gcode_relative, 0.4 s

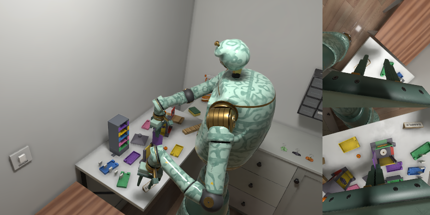R 362 53 189, 0 0 -100, 19 98 0, 1. L 305 356 121, 24 11 -96, 92 29 26, 45. Base. Camera -2 1086 1082, 27 -79 -54, -93 -37 7

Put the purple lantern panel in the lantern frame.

T1 G91 G1 X-0.1 Y0.4 Z-7.1 A0.0 B0.0 C0.0 S0.3
